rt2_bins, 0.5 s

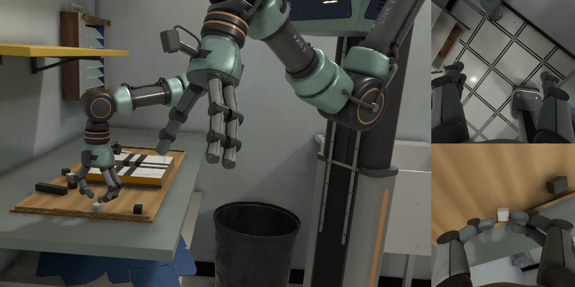R 525 -251 39, 0 0 -100, -55 84 0, 24, tips 0 -21 130, 12 20 131, -12 20 131. L 545 244 289, 36 16 -92, 3 -99 -16, 126, tips 0 75 145, 12 -74 147, -12 -74 147. Base. Camera 783 674 410, -53 -82 -22, -85 53 6

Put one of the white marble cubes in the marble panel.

0 128 128 115 128 128 128 206 128 128 128 128 128 128 128 128 128 128 128 128 128 128 128 0 128 128 128 128 128 128 128 128 128 128 128 128
